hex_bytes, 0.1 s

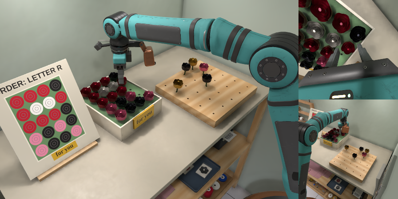R -111 611 909, 0 100 0, -6 0 100, 56. Camera 1515, 0 63 78, 100 -1 0

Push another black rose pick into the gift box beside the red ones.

74885079A8008008007EB
